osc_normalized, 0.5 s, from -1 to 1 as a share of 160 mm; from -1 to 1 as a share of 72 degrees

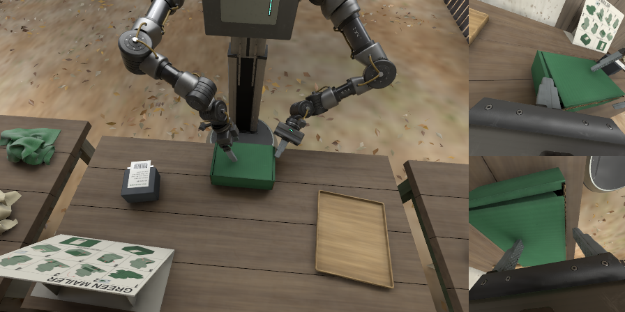R 534 -13 897, 8 37 -92, -100 -2 -9, 99. L 544 159 889, 82 -40 -40, -37 -91 17, 0. Base. Camera 1075 27 1690, -54 -4 -84, -9 100 1

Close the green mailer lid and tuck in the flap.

[-0.009, -0.001, -0.072, -0.001, 0.008, -0.002, -0.74, 0.000, 0.000, 0.000, 0.000, 0.000, 0.000, 1.00, 0.000, 0.000, 0.000]
